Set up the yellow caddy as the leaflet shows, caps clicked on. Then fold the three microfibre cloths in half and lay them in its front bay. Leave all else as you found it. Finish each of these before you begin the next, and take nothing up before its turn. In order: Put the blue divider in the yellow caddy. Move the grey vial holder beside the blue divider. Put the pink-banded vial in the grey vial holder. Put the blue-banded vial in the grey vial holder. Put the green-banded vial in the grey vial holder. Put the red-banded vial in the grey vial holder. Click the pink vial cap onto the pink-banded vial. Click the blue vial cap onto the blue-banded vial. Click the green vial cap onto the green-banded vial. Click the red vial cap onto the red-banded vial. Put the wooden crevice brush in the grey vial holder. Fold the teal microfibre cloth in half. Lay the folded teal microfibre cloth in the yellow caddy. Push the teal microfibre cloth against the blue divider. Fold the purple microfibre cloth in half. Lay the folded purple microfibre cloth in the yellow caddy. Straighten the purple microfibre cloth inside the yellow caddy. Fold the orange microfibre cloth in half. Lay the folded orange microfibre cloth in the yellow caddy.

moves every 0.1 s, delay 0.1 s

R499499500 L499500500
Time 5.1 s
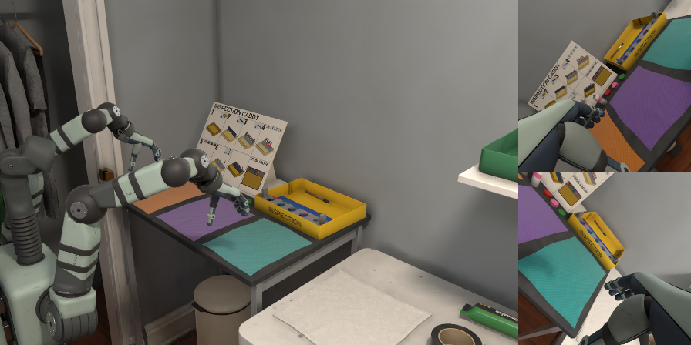C523 R479647530500600500576500565080t513490603i518589604m503590605r489590602e403623497 L412641603499600500424499435081t513510603i518411604m503411605r489410602e338624572

R499498500 L499498500
R499495500e501496501 L499495500e501496500
R498490500e500490501 L498491499e499490502
R498486500e500486501 L498486500e499486502
R498482500e500482501 L498482500e501482501
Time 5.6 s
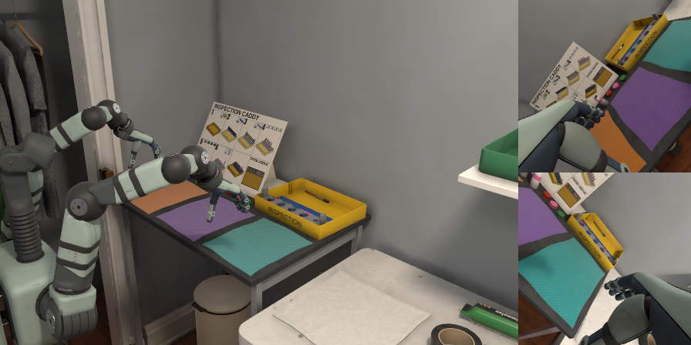C523 R479644530500600500576500565080t513490603i518589604m503590605r489590602e403621496 L412638603499600500424499435081t513510603i518411604m503411605r489410602e338622572

R499478500e501480500 L499478500e502480500
R499474500e503479498 L499475500e504480497
R499473500e504480496 L499473500e506481494
R499476500e502480498 L499476500e504480497
R499479499e501480501 L498479500e501480501
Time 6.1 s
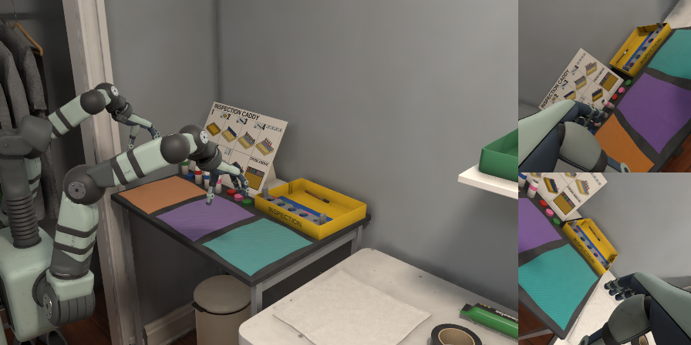C523 R479631530500600500576500565080t513490603i518589604m503590605r489590602e404611495 L412625603499600500424499435081t513510603i518411604m503411605r489410602e339612570

R498479500e500480502 L498480500e500479502
R498478501e500479501 L498479500e501479501
R498478500e501479500 L499478500e501479501
R499478499e501479500 L499478500e501479500
R499477500e502479500 L498478500e502480500
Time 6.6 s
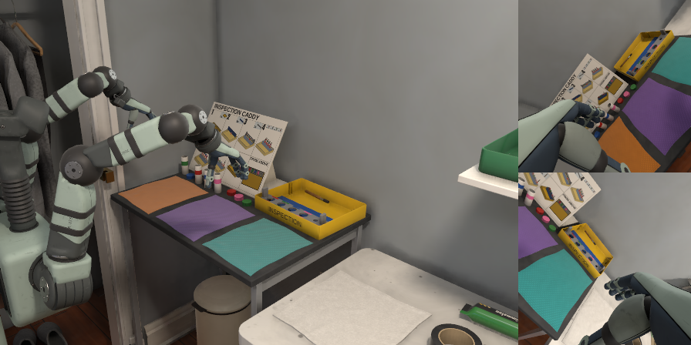C523 R478620530500600500576500565080t513490603i518589604m503590605r489590602e403599495 L412613603499600500424499435081t513510603i518411604m503411605r489410602e339600570

R498478500e501479501 L498479500e501479501
R498479500e501479501 L499479500e501479501
R499478500e501479500 L499477500e501479499
R499478500e501479501 L498479500e500479501
R498478500e501479501 L498479500e500479502
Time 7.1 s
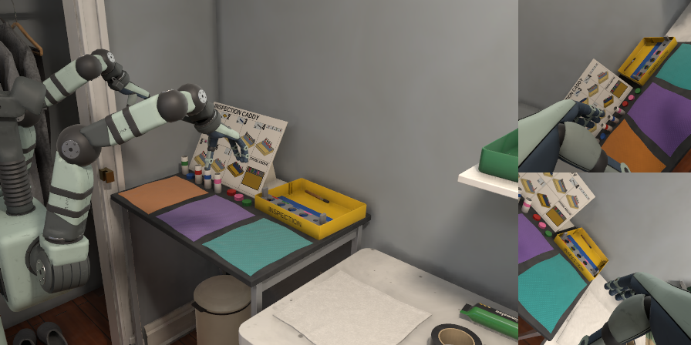C523 R479608530500600500576500565080t513490603i518589604m503590605r489590602e404587495 L412601603499600500424499435081t513510603i518411604m503411605r489410602e340588570

R498478500e501479501 L498478500e501479501
R498478500e500479501 L499478500e501479500
R499478500e501479500 L499478500e502480500
R499478500e501479500 L498479500e501480501
R498478500e501479500 L498479500e500479501
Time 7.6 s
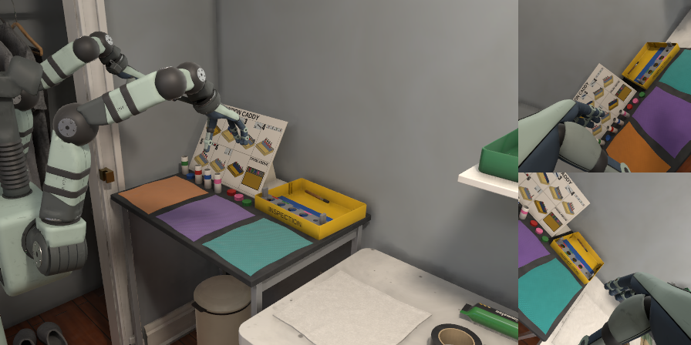C523 R479596530500600500576500565080t513490603i518589604m503590605r489590602e404576495 L412590603499600500424499435081t513510603i518411604m503411605r489410602e340577570

R498479500e500480501 L498479500e500479501
R498479500e501480501 L498479500e500479501
R498479500e501480501 L498479500e501480501
R499479500e501480501 L498479500e501480501
R499481500e499480503 L499482500e498479504
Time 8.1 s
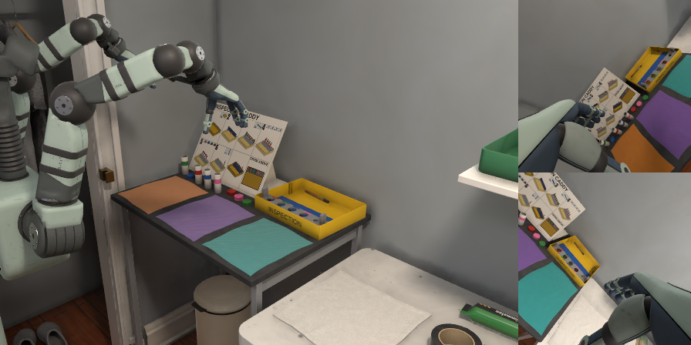C523 R479585530500600500576500565080t513490603i518589604m503590605r489590602e403564495 L412578603499600500424499435081t513510603i518411604m503411605r489410602e339565570

R498485500e497480505 L499486500e495479507
R498490500e498487504 L498490500e497486505
R498495501 L497495501e500495502
R498498500
hold
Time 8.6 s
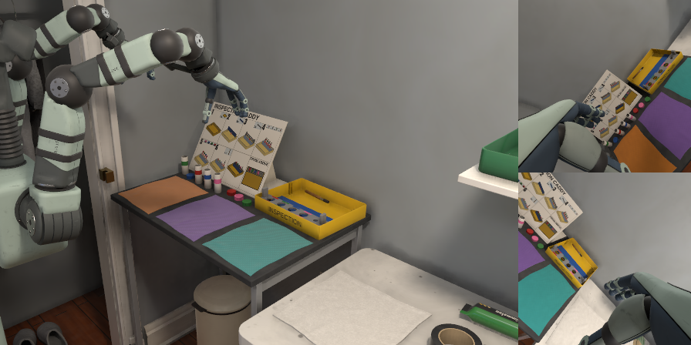C523 R478580530500600500576500565080t513490603i518589604m503590605r489590602e402556497 L411573603499600500424499435081t513510603i518411604m503411605r489410602e337556572

L499499499
hold
hold
B502500500
B509500498
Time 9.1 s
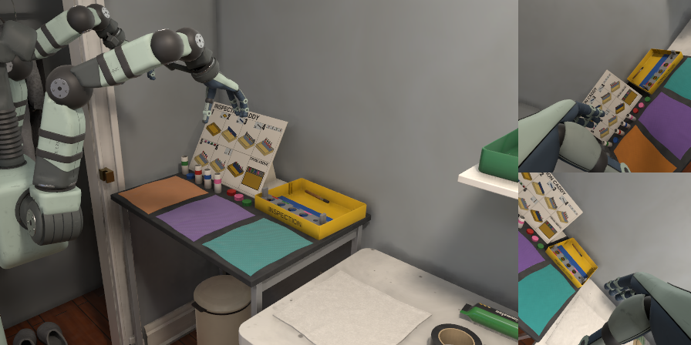C523 R478580530500600500576500565080t513490603i518589604m503590605r489590602e403556496 L412573603499600500424499435081t513510603i518411604m503411605r489410602e338557572

B518500496
B526500495
B534501494
B541501493
B547500491
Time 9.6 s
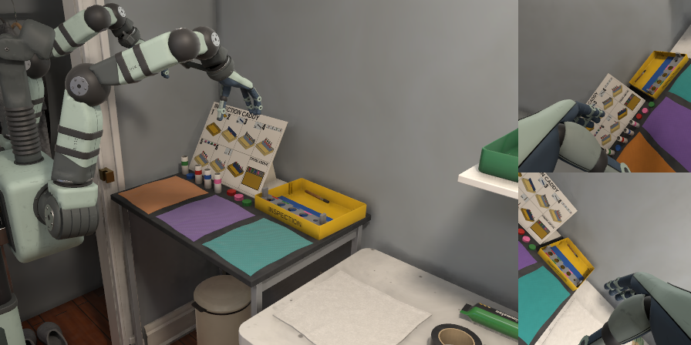C523 R489580536500600500577500564080t513490603i518589604m503590605r489590602e411556503 L423573610499600500423499436081t513510603i518411604m503411605r489410602e347557579

B552500490
B555500490
B556501490
B556501489
B555500489
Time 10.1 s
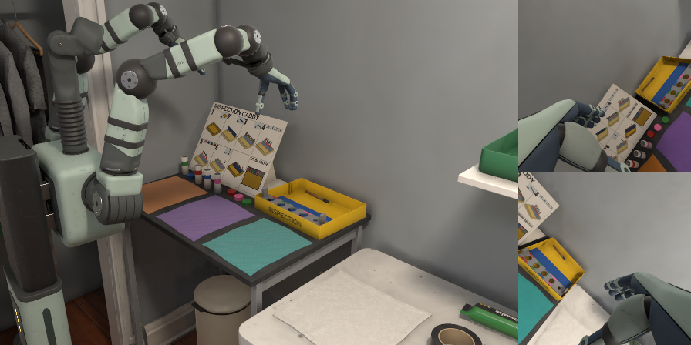C523 R512580550500600500579500561080t513490603i518589604m503590605r489590602e432556519 L449573626499600500421499439081t513510603i518411604m503411605r489410602e371557597

B552500490
B548500491
B543500492
B537501494
B529501495
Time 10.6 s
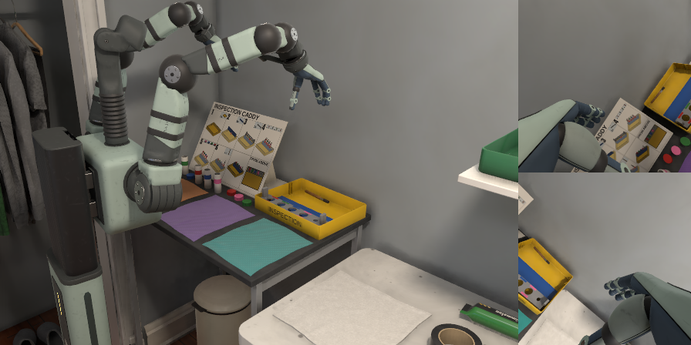C523 R533580561500600500581500558080t513490603i518589604m503590605r489590602e452556533 L473573640499600500418499442081t513510603i518411604m503411605r489410602e394556614

B521500496
B512500497
hold
hold
hold
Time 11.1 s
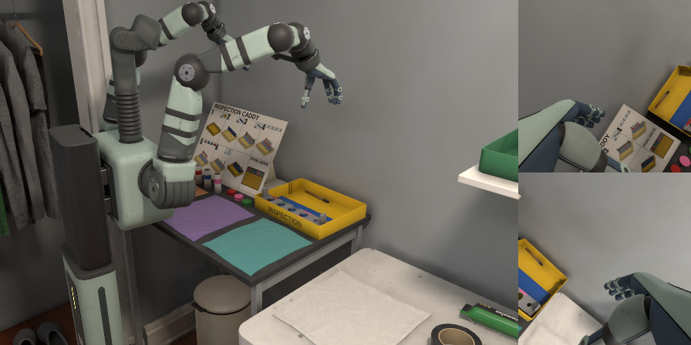C523 R539580564500600500582500557080t513490603i518589604m503590605r489590602e460556538 L480573643499600500418499443081t513510603i518411604m503411605r489410602e403556620

hold
hold
hold
hold
hold
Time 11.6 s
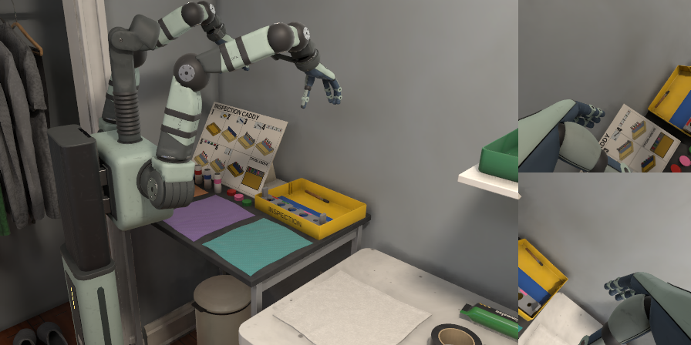C523 R539580564500600500582500557080t513490603i518589604m503590605r489590602e460556538 L480573643499600500418499443081t513510603i518411604m503411605r489410602e403557620

L499505499
L503513499500499500500t500499500r500501500e494499509
R499500501 L506522500500498500500i500501500m500501500e491499512
L508529498500498500500r500501500e493500516
L510535497500498499500
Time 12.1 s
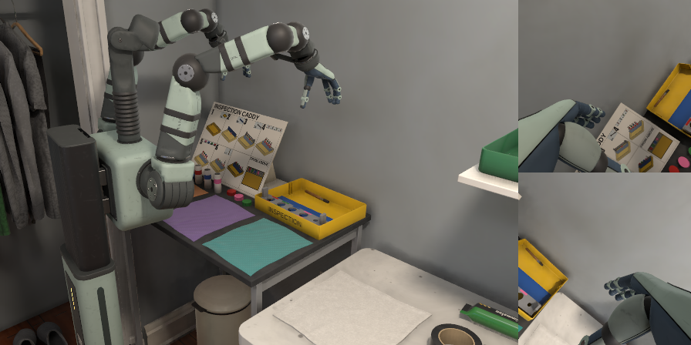C523 R539580564500600500582500557080t513490603i518589604m503590605r489590602e460556538 L482580643499600500419499442081t513509603i518412604m503411605r489411602e401556623

L512539496500497499500t500499500i500501500m500502500r500501500
L512541496500497500500m500501500
L512541496500497500500t500499501i500501501m500502500r500501500
L513541496500497499500m500501500r500501500
L513541496500497499500t500499501m500501500r500501500
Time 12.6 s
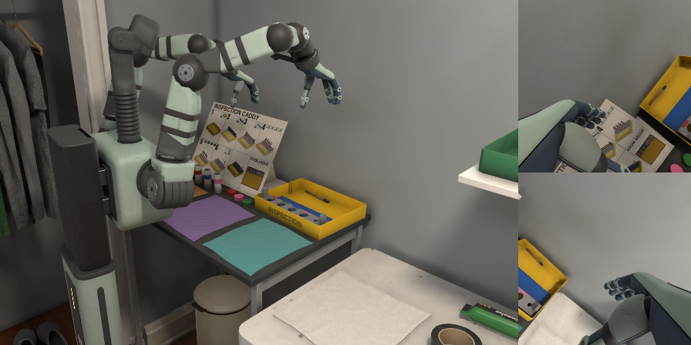C523 R539580564500600500582500557080t513490603i518589604m503590605r489590602e460556538 L490602640499600500422500437081t513508604i518413605m503413605r490412602e403558633

L513541496500497500500m500501500r500501500
L514540496500497500500i500501500r500501500
L516539495500498499500t500499500i500501500m500501500r500501500
L519537494t500499500m500501500r500501500
L523534494500499500500i500501500
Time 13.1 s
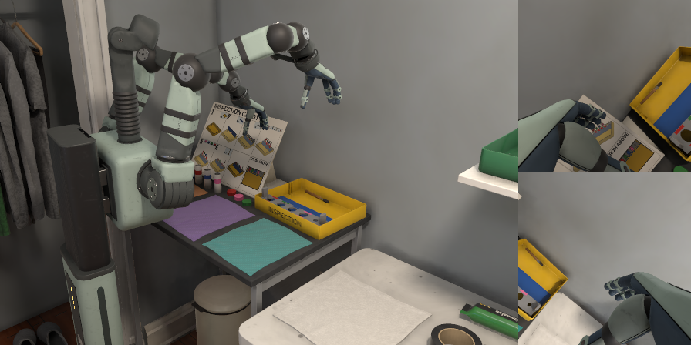C523 R539580564500600500582500557080t513490603i518589604m503590605r489590602e460556538 L499625638500600500425500434080t513507604i518415605m503414605r490414602e414563637

L526532493m500501500r500501500
L528531492
L529530492t500499500m500501500r500501500
L529529492m500501500
L526528493e529526492
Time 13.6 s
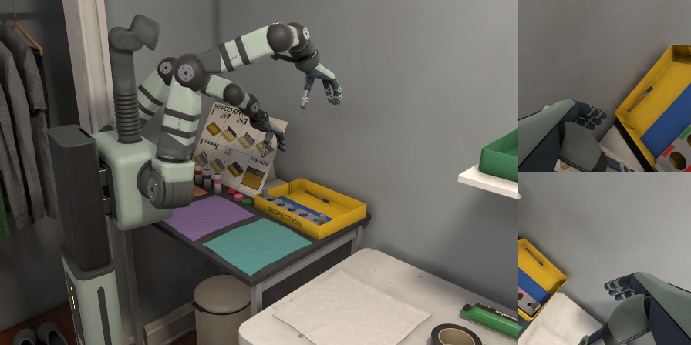C523 R539580564500600500582500557080t513490603i518589604m503590605r489590602e460556538 L514643634499600500426499433078t513506604i518416605m503415605r490415602e430573632

L515517495e521523502
R498499501 L504505499e512518512
Le508516516
L497499501e508517515
Le508517513
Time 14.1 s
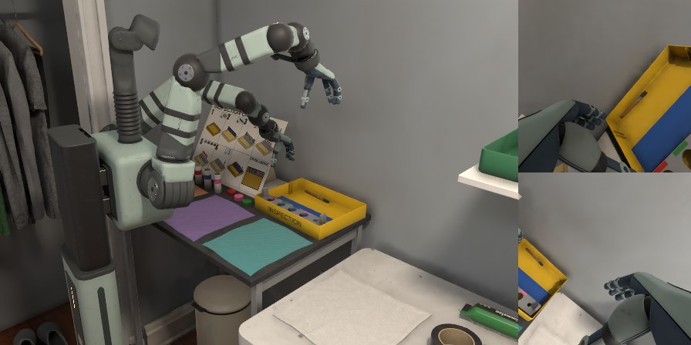C523 R539580564500600500582500557080t513490603i518589604m503590605r489590602e460556538 L520649632500600500426500433077t513505604i518416605m503416605r490415602e440584634

L499500499i500501500m500501500r500501500e509518511
L508510498e511516499
L519523496e514515481
L526530494e517520474
L527531495
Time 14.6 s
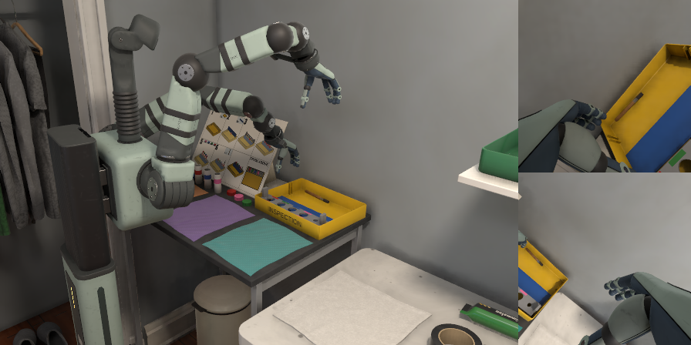C523 R539580564500600500582500557080t513490603i518589604m503590605r489590602e460556538 L526656631500600500426500433076t513505604i518417605m503416605r490416602e446592635

L525530497
L517523498e513531484
L507510499
L499502501
hold
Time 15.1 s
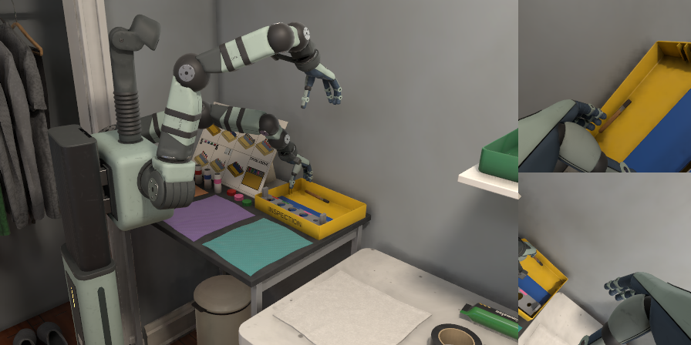C523 R539580564500600500582500557080t513490603i518589604m503590605r489590602e460556538 L536667630500600500426500433076t513505604i518417605m503416605r490416602e453606625

hold
hold
hold
hold
L497499500
hold
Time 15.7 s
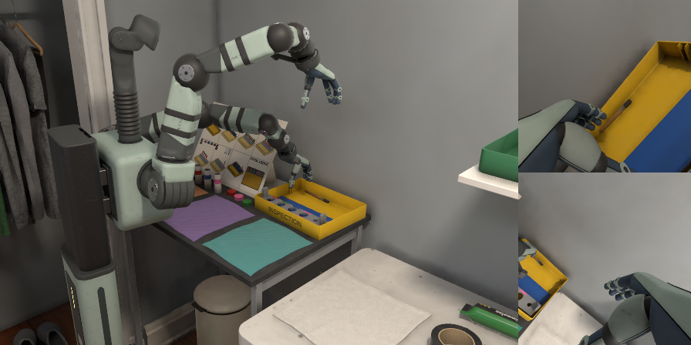C523 R539580564500600500582500557080t513490603i518589604m503590605r489590602e460556538 L536667630500600500426500433076t513505604i518417605m503416605r490416602e453606625

hold
hold
L498501501
L498505501
L499509501
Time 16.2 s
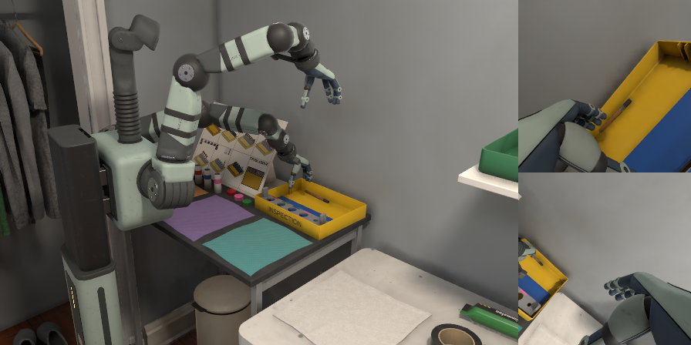C523 R539580564500600500582500557080t513490603i518589604m503590605r489590602e460556538 L536668630500600500426500433076t513505604i518417605m503416605r490416602e453605626

L500512501
L500514502
L500515502
L500517502500501499500
L500517502
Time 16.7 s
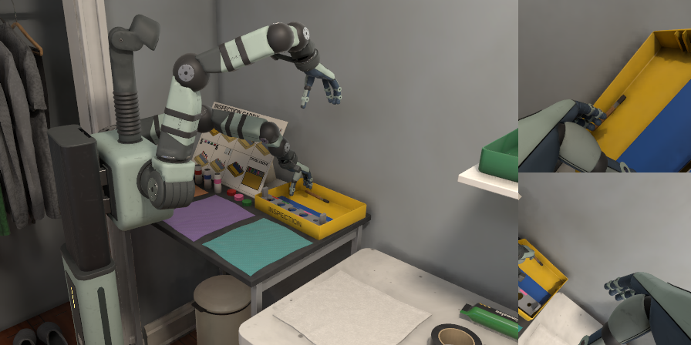C523 R539580564500600500582500557080t513490603i518589604m503590605r489590602e460556538 L537675631500600500426500433076t513505604i518417605m503416605r490416602e454609626

L499515501500500500500
L499512500
L499509500
L498506500
hold
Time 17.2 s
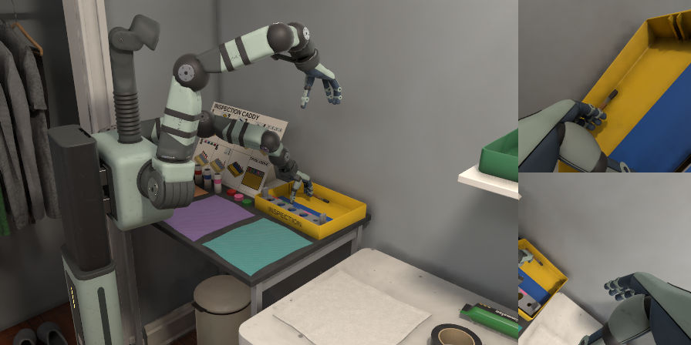C523 R539580564500600500582500557080t513490603i518589604m503590605r489590602e460556538 L537683631500600500425500433076t513505604i518417605m503416605r490416602e455614626

L498500501
hold
hold
L498500500
L498501500
L498502500
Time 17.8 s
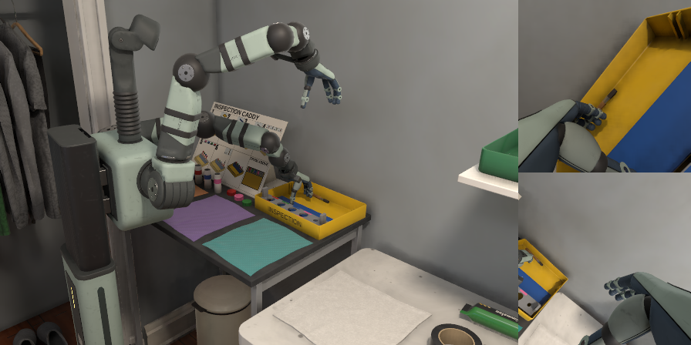C523 R539580564500600500582500557080t513490603i518589604m503590605r489590602e460556538 L537683631500600500425500433076t513505604i518417605m503416605r490416602e455614626

L498502500
L498502500
L498503500
L498503500
L498502501
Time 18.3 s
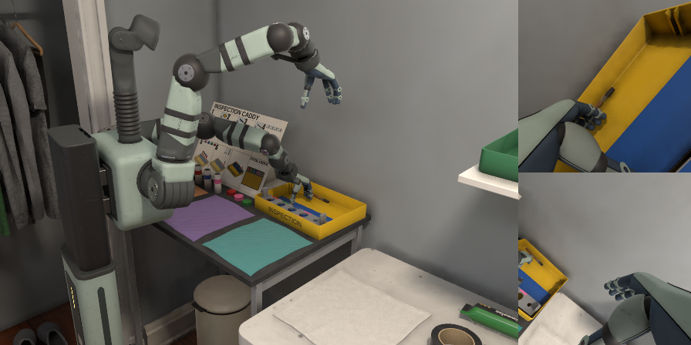C523 R539580564500600500582500557080t513490603i518589604m503590605r489590602e460556538 L537685631500600500425500433076t513505604i518417605m503416605r490416602e456615626

L498502501
L498502501
L498502500
L498503500
L498503500
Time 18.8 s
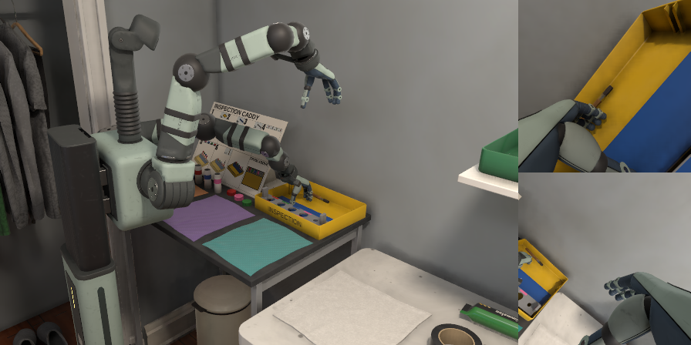C523 R539580564500600500582500557080t513490603i518589604m503590605r489590602e460556538 L537687631500600500425500433076t513505604i518417605m503416605r490416602e456616627

L498499500
L498499500
Lt499499500
hold
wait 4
L499501501
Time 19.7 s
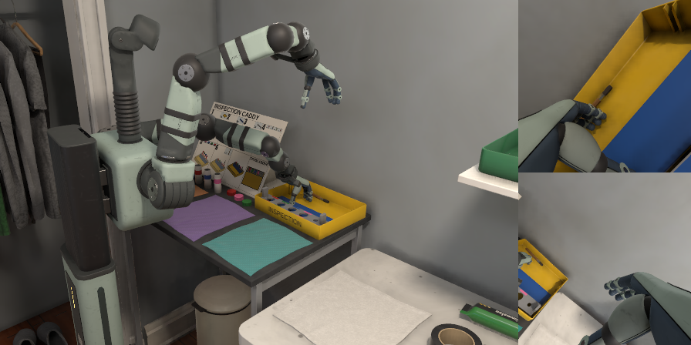C523 R539580564500600500582500557080t513490603i518589604m503590605r489590602e460556538 L537687631500600500425500433076t513505604i518417605m503416605r490416602e456616626

L500501502500499500500
L500501502t500499501
L500501502
L501501502
L501501502t500496501
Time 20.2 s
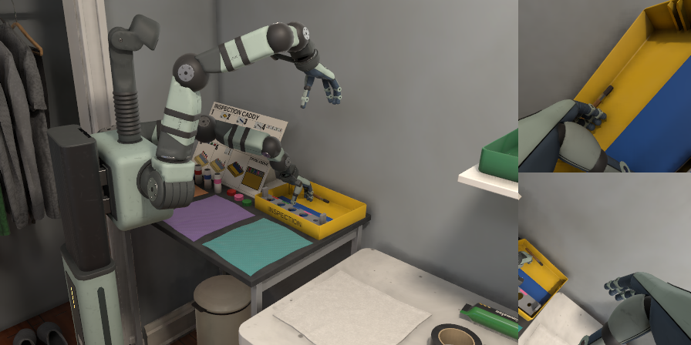C523 R539580564500600500582500557080t513490603i518589604m503590605r489590602e460556538 L538687632500600500426500433078t512508604i518417605m503416605r490416602e456618625

L502500503
L502500503t500494501
L502501503
L501501503t501495501
L501501504t501494501
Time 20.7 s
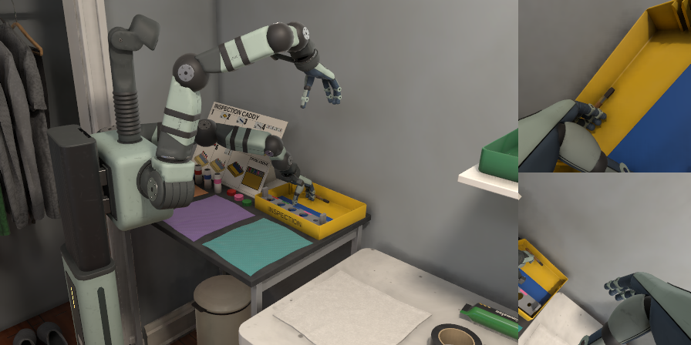C523 R539580564500600500582500557080t513490603i518589604m503590605r489590602e460556538 L539687633500600500426500433078t512507604i518417605m503416605r490416602e457621624

L502500504
L502501503t501493501
L501501502
hold
L500501501
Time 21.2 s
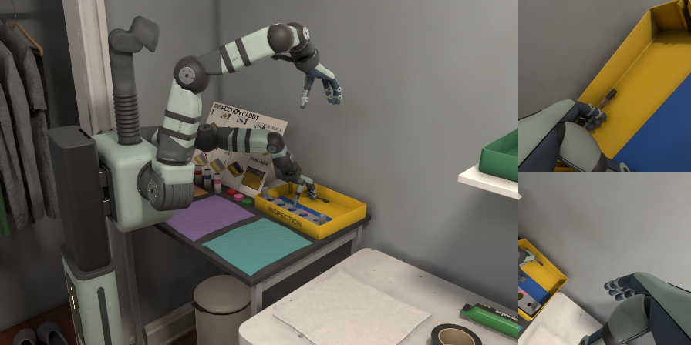C523 R539580564500600500582500558080t513490603i518589604m503590605r489590602e460557537 L541687634500600500426500433076t513505604i518417605m503416605r490416602e457625624

hold
L499501501
hold
Lt500495502
hold
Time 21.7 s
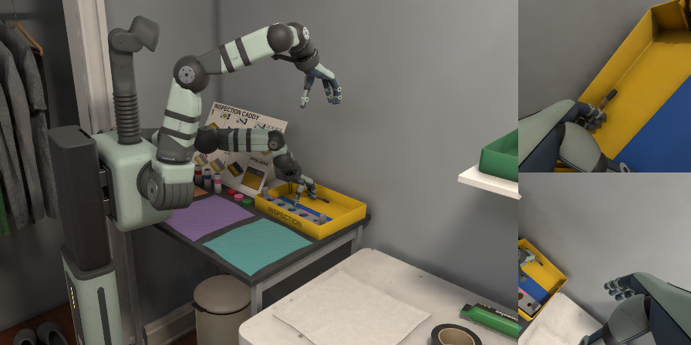C523 R539580564500600500582500557080t513490603i518589604m503590605r489590602e460557538 L541687634500600500426500433076t513505604i518417605m503416605r490416602e457626623

Re501497503 Le500503504
L498501500t500496501i500499500m500499500r500499500
L497500501501500499500t501498500
L496500499501501498500t501499500i500498500m500498500r500498500
L495499497502501498500i500499500m500499500r500499500
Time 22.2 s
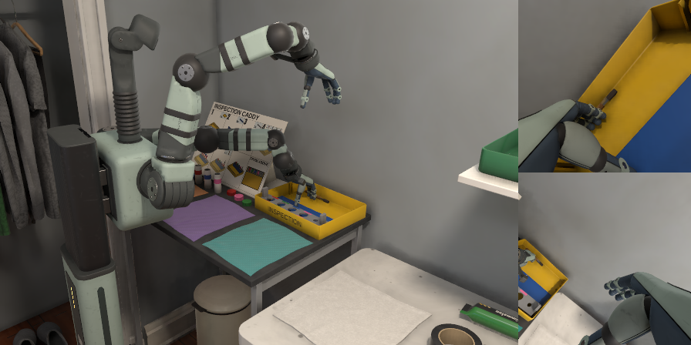C523 R539580564500600500582500557080t513490603i518589604m503590605r489590602e460556538 L541687634501600500426501433075t513503605i518415605m503416605r490415602e457627626

L494500496t500502500i500499500m500498500r500498500
L493501495m500501500r500501500
L492501495t500506499i500498500m500498500r500498500
L493501495t500504499i500499500m499500500r500501500
L493501495t500507498i500498500m500497500r500497500
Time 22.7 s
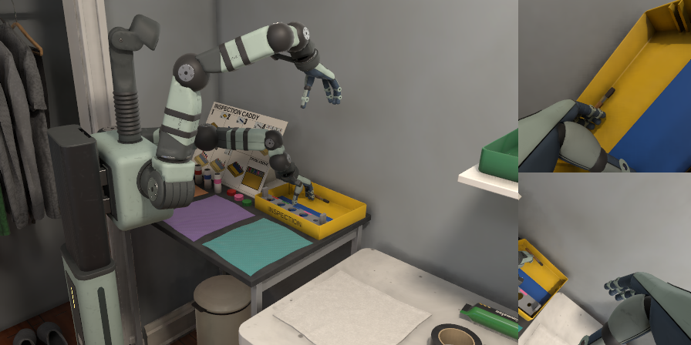C523 R539580564500600500582500557080t513490603i518589604m503590605r489590602e460556538 L538687632502600502425502433079t513505605i518413605m503414605r490413602e456627631

L492500495t500504499i500501500m500499500r500499500
L493500495t500507498i500498499m500497500r500497500
L494500496t500503499i500499500m500501500r500501500
L495500497t501504498i500495498m500498500r500498500
L496500498
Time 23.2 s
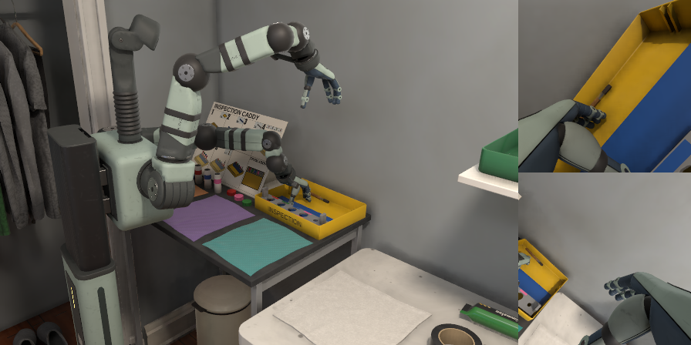C523 R539580564500600500582500557080t513490603i518589604m503590605r489590602e460556538 L536687630502600502425503433081t512512603i518414605m503412605r490412602e455627633

L496499499
L497499500t500499501i500499500
Lt501498501
hold
Lt499498501
